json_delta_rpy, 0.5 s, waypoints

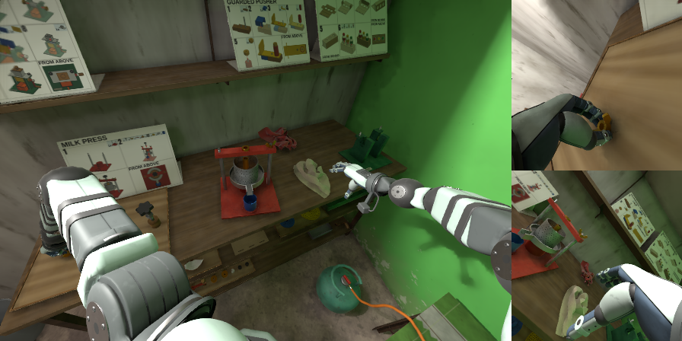R 625 83 246, 21 36 -91, 47 78 41, 81, tips 13 -10 103, 18 89 104, 3 90 105, -11 90 102. L -65 769 22, 0 0 -100, 58 -81 0, 14, tips 12 -24 105, 20 -51 105, 5 -51 105, -8 -34 53. Base. Head 37 44. Camera 119 53 704, 58 44 -69, 61 -80 0

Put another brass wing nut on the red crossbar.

{"right": {"position": {"x": -0.2, "y": 0.9, "z": 0.1}, "thumb": {"thumb_x": 0.0, "thumb_y": 0.1, "thumb_z": 0.0}}, "left": {"position": {"x": 0.6, "y": -0.3, "z": 11.8}, "rotation": {"roll": -0.1, "pitch": 0.0, "yaw": -0.5}, "grip": 0.00, "thumb": {"thumb_x": 0.9, "thumb_y": -8.3, "thumb_z": -1.8}, "index": {"index_x": -0.1, "index_y": 3.0, "index_z": -1.0}, "middle": {"middle_x": -0.2, "middle_y": 3.7, "middle_z": -1.5}, "ring": {"ring_x": 0.0, "ring_y": -1.0, "ring_z": -3.1}}, "base": {"forward": 0.0, "left": 0.1, "turn_left": 0.0}}
